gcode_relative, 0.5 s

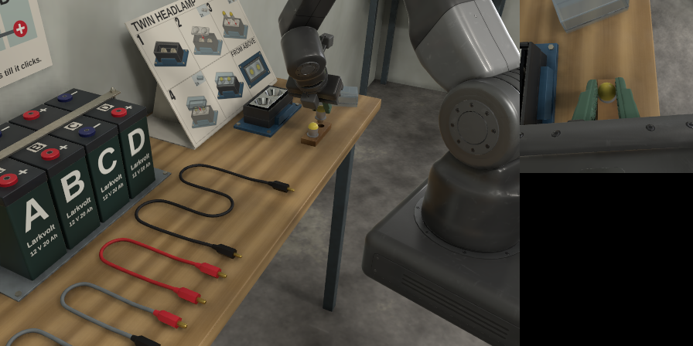R 497 -222 64, 18 -60 -77, -96 -29 0, 22. Base. Camera -95 657 585, 55 -62 -56, -75 -66 0

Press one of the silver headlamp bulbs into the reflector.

G91 G1 X69.3 Y1.5 Z42.9 A0.0 B0.0 C0.0 S11.9
